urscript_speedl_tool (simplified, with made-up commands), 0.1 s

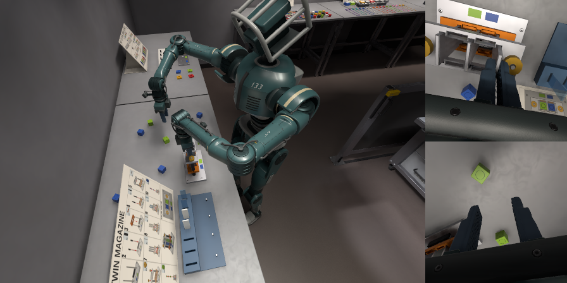R -271 750 863, 1 100 1, 7 -1 100, 40. L -114 744 612, 8 100 2, 18 1 -98, 4. Base. Camera 919, -1 74 67, 100 1 0

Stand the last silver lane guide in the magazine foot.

right: speedl(in_tool([0.000, 0.000, 0.000, 0.00, 0.00, 0.00]), a=5)
right: rq_move(163)
left: speedl(in_tool([-0.001, 0.000, 0.008, 0.00, 0.00, 0.00]), a=5)
left: rq_move(254)
set_base([0.000, 0.000, 0.00])
